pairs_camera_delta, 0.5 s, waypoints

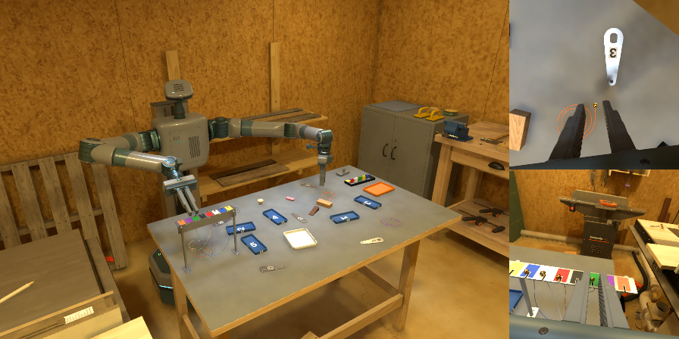R -237 160 1392, 47 67 -57, -86 22 -45, 15. L 369 68 1977, 3 92 40, 29 -39 87, 30. Base. Camera 909, -3 -92 -39

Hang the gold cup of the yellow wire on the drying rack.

R: position x=-28 y=-56 z=+92 rotation rx=-2.3 ry=-22.7 rz=+18.5 grip=+15 | L: position x=+0 y=+0 z=+0 rotation rx=-0.1 ry=+0.2 rz=-0.2 | base forward=+0 left=+0 turn_left=+0.0
